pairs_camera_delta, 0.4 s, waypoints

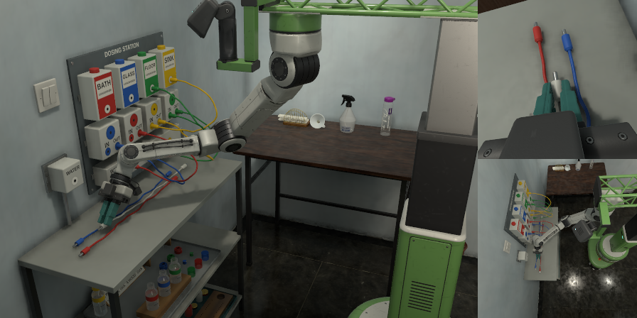R -431 200 1554, -29 92 -25, -89 -17 42, 14. Base. Camera 842, -2 -91 -40

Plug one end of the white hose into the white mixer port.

position x=+0 y=-84 z=-52 rotation rx=-5.3 ry=+5.4 rz=+5.6 grip=-13 | base forward=+0 left=+0 turn_left=+0.0
